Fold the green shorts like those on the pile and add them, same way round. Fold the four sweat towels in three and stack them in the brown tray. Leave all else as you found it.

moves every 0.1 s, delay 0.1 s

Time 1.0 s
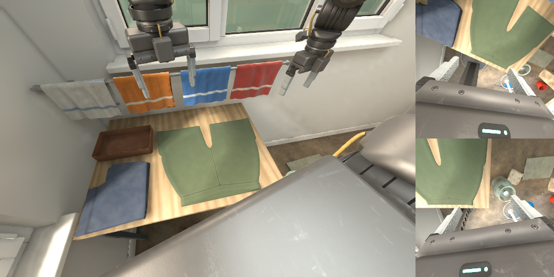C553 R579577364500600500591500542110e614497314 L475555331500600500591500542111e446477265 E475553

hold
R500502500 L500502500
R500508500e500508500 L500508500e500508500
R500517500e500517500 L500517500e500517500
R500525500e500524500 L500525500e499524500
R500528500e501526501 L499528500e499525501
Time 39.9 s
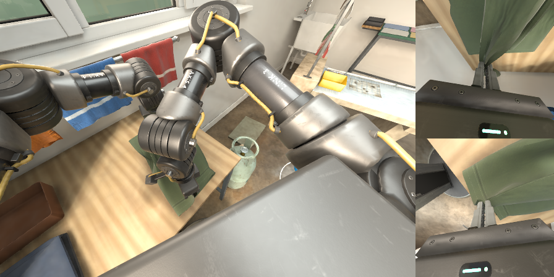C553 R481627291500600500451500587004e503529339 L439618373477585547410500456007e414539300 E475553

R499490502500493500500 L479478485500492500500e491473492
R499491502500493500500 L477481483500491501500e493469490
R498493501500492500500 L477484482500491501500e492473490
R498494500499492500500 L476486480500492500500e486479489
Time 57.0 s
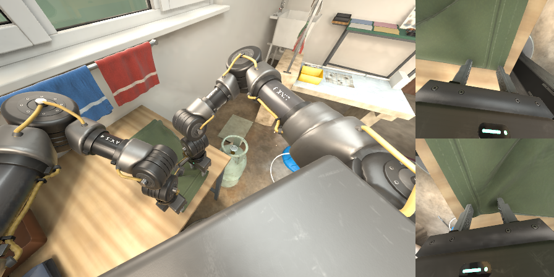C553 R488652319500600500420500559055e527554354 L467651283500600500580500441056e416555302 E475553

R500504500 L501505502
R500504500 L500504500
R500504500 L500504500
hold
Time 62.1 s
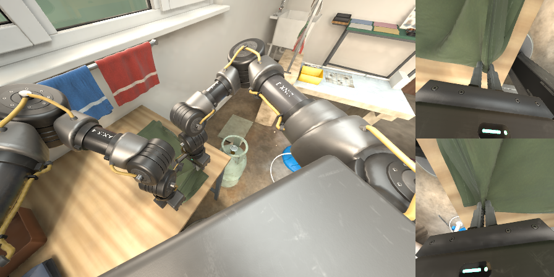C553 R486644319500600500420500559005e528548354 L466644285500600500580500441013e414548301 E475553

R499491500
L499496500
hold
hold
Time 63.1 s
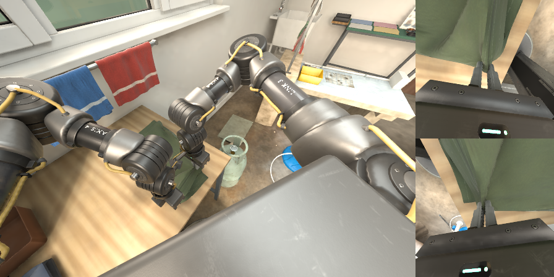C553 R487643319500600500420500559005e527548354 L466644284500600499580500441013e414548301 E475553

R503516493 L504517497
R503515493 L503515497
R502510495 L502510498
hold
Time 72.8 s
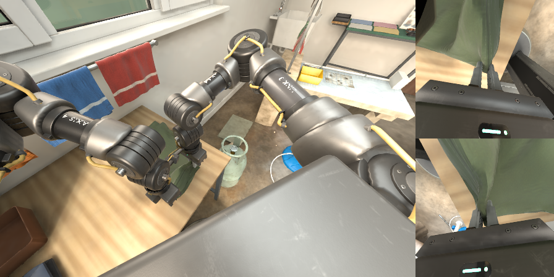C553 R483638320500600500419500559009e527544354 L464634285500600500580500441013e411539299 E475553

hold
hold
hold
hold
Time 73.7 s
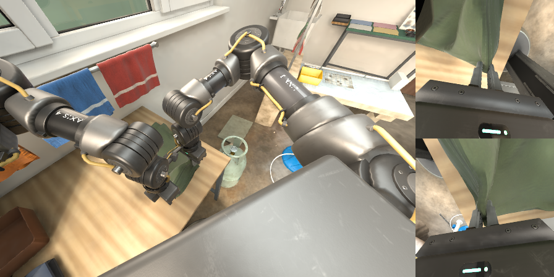C553 R483637320500600500419500559009e527542353 L464632286500600500580500441013e411537299 E475553

R500477500e501478500 L500478499e500477500
R500479500e500479500 L500479500e500479500
R500480500e500480500 L500480500e499481501
R500480500e500480500 L500480500e500481501
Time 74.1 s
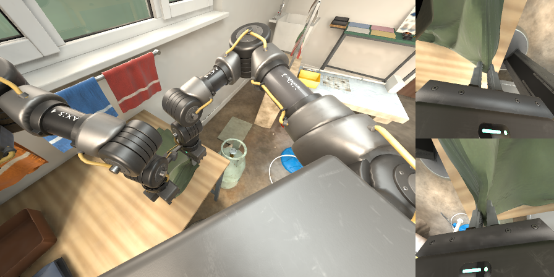C553 R483635320500600500419500559009e527541353 L464630286500600500580500441013e411536299 E475553

R500479500e500479500 L500479499e500479501
R500477500e500477500 L500477499e500476500
R501478500e500478500 L500478499e500478500
R500479500e500479500 L500480500e500479500
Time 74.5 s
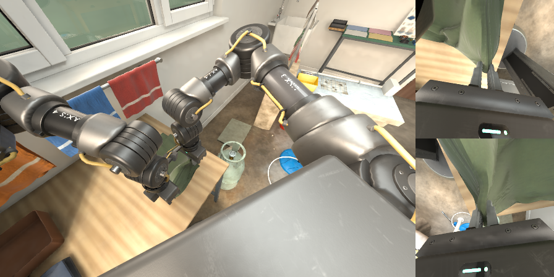C553 R483636320500600500419500559009e527541353 L464631286500600500580500441013e410536299 E475553

R500483500e500482500 L500484500e500483501
R500490500e499488500 L500490500e500489502
hold
hold
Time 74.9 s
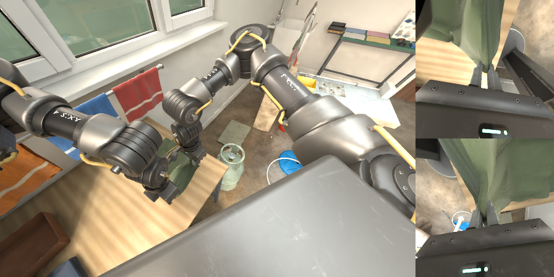C553 R483636320500600500419500559009e527542354 L464632286500600500580500441013e411537299 E475553

hold
hold
hold
L500499499
R500497500 L499497500
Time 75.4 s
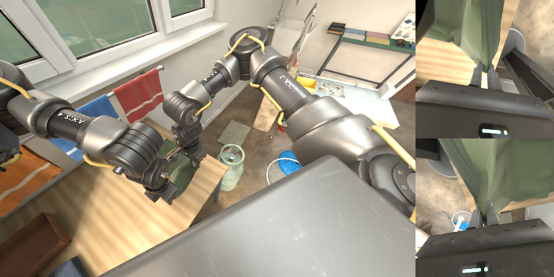C553 R483637320500600500419500559009e526543354 L464633286500600500580500441013e411538299 E475553

R497489503 L496489503
R494480505 L492479507
R491473507e501471496 L489472508
R491470507e500464493 L488470509
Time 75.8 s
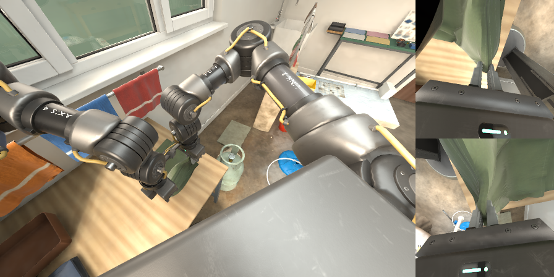C553 R482633322500600500419500559009e527540353 L462628287500600500580500441013e408534298 E475553

R490468508e500464492 L488468509
R491467507e502471493 L489467509
R491466507e504474494 L489465509
R492465507e505475493 L490465509
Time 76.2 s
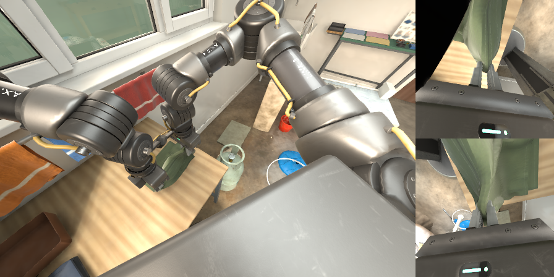C553 R478620325500600500419500559009e527527351 L457615291500600500580500441013e402524292 E475553

R492464507e505474492 L490463509
R493463506e505474491 L490463508
R493462506e505470489 L490461508e491467477
R494462505e505464484 L491461507e495461474
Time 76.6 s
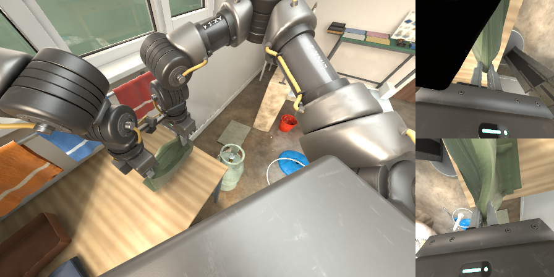C553 R475606327500600500419500559009e529517347 L453601295500600500580500441013e397513285 E475553

R494462505e505466484 L493461506e497463474
R495463504e505472486 L494462505e497471477
R496463504e505477488 L494463505e496477479
R496465504e505479488 L494465505e498479481
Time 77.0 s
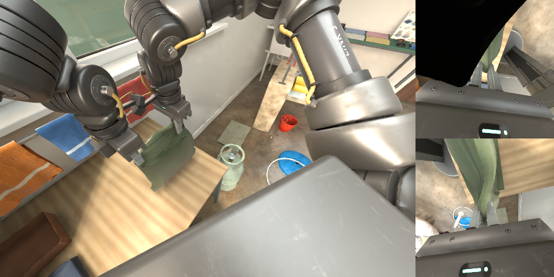C553 R473592329500600500419500559009e530505342 L450586297500600500580500441013e395500276 E475553

R496466504e504479487 L494466505
R497468502e504476484 L495467504
R498469502e504473480 L497468503e504478480
R499473501e504478483 L498473501501500500500e507477479
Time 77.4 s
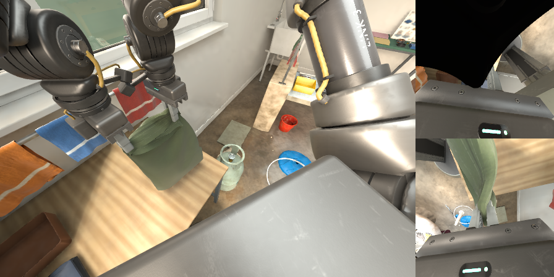C553 R471579330500600500419500559009e532496336 L448573299500600500580500441013e395492268 E475553

R500483501e503488490 L499483500e505484485
Le502493493
hold
hold
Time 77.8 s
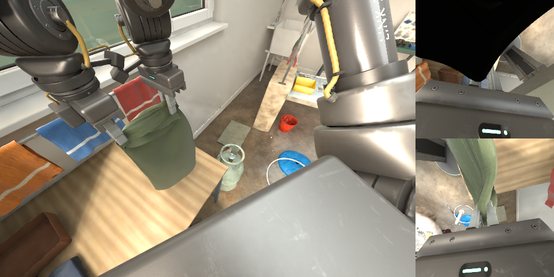C553 R471573331500600500419500559009e533491332 L448567299500600501580500441013e396486263 E475553

hold
R500499499
L500499499
hold
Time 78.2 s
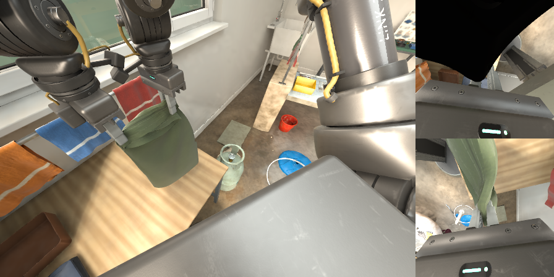C553 R471573331500600500419500559009e533491332 L448567299500600500580500441013e396486263 E475553

hold
hold
hold
hold
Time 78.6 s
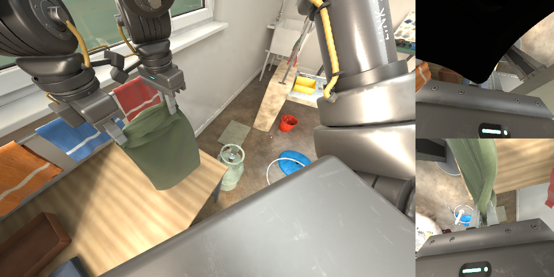C553 R471573331500600500419500559009e533491332 L448567300500600500580500441013e396486262 E475553

hold
hold
hold
hold
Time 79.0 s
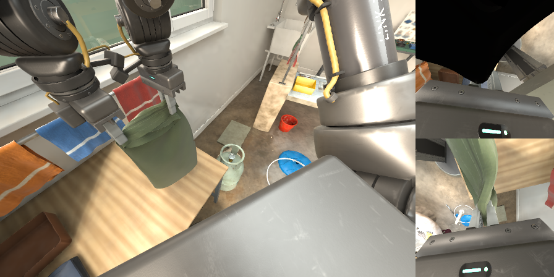C553 R471573331500600500419500559009e533491332 L448567300500600500580500441013e396486263 E475553

hold
hold
hold
hold
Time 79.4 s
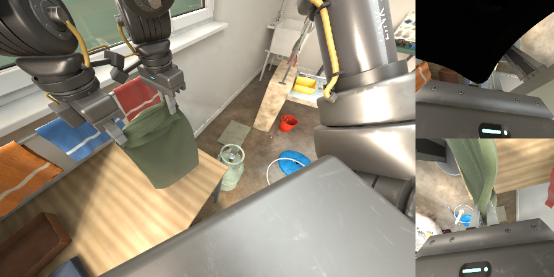C553 R471573331500600500419500559009e533491332 L448567300500600500580500441013e396486263 E475553

hold
hold
hold
hold
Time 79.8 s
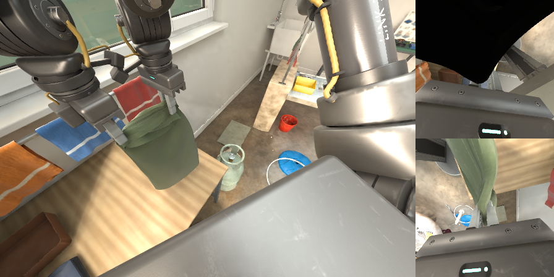C553 R471573331500600500419500559009e533491332 L448567300500600500580500441013e396486263 E475553

hold
hold
hold
hold
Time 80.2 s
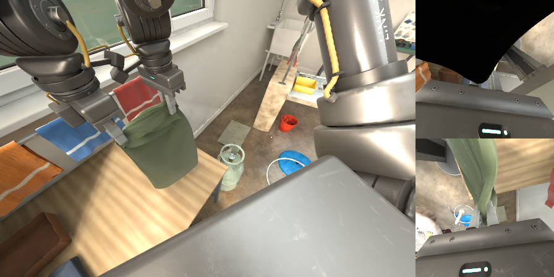C553 R471573331500600500419500559009e533491332 L448567300500600500580500441013e396486263 E475553

hold
hold
hold
hold
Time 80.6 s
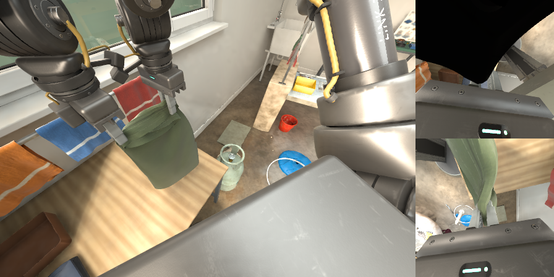C553 R471573331500600500419500559009e533491332 L448567300500600500580500441013e396486263 E475553

hold
hold
hold
hold
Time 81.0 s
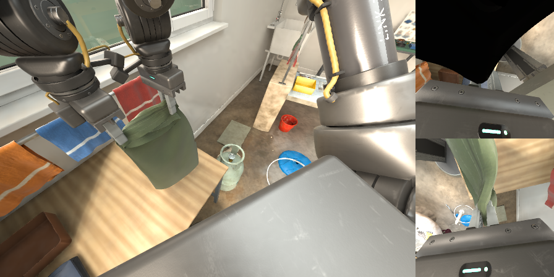C553 R471573331500600500419500559009e533491332 L448567300500600500580500441013e396486263 E475553

hold
hold
hold
R500492500 L500494500
R500485500 L500488500
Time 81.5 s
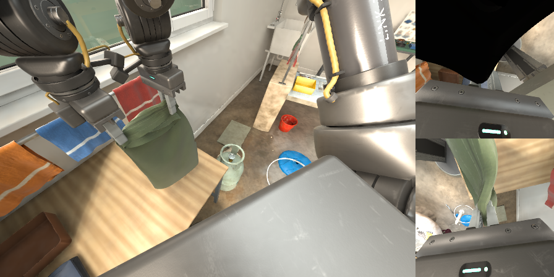C553 R471573331500600500419500559009e533491332 L448567300500600500580500441013e396486263 E475553

R500478500 L500482500
R501478500 L500481499
R500477500e503485485 L500482500
R500481500e503483483 L500484500499500501500
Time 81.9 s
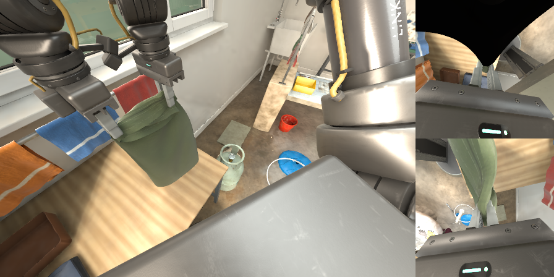C553 R471565331500600500419500559009e534487329 L448560300500600501580500441013e397483260 E475553

R500487501e502487487 L500491500
Re502494495 L500496500
hold
hold
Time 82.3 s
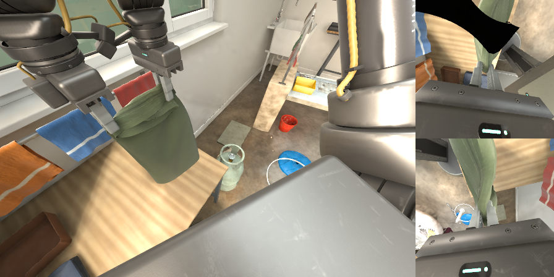C553 R471561332500600500419500559009e534483324 L448557300500600500580500441013e399481259 E475553

R500500500
B500500501
B500500506
B500500513
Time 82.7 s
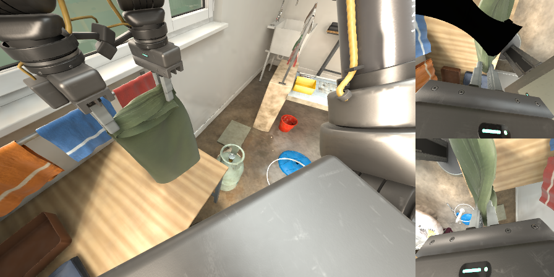C553 R471562332500600500419500559009e534483324 L448557300500600500580500441013e399481259 E475553

B500500521
B500500527
R498499499 L498499499 B501500534
B501500541
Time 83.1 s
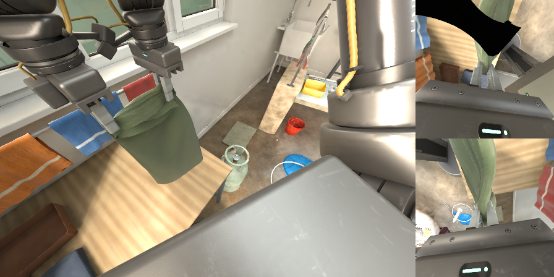C553 R471562332500600500419500559009e535483324 L448557300500600500580500441013e400481260 E475553

L499499499500499500500 B501500547
B500500553
B500500558
B500500564
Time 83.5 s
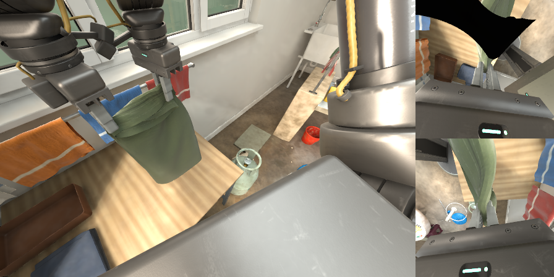C553 R471562331500600500419500559009e536483323 L447557300500600499581500441009e400481260 E475553

R499499499 B501500569
L499500499 B501500572
B501500577
B501500581
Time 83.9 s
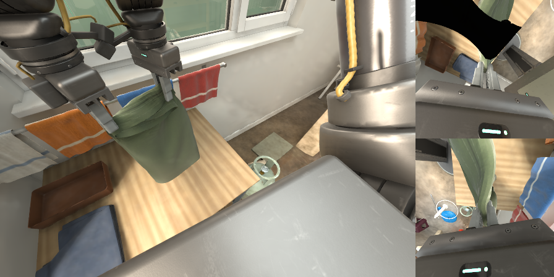C553 R470562331500600500419500559009e537483323 L447557300500600499581500441009e400481261 E475553

B501500584
B501500586
B501500587
R500499499 B501500589
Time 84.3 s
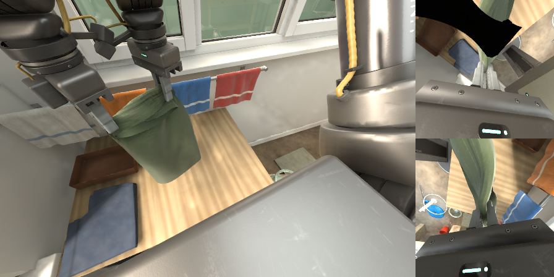C553 R470562331500600500419500559009e537483323 L447557300500600499581500441008e400481262 E475553

B501500590
B501500591
B501500591
B501500589
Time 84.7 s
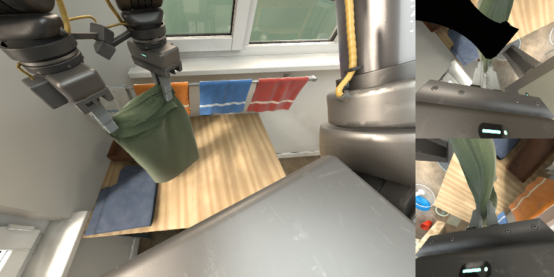C553 R470562331500600500420500559009e537483323 L447557300500600499581500441008e400481261 E475553

B501500589
B501500587
B501500584
B501500580
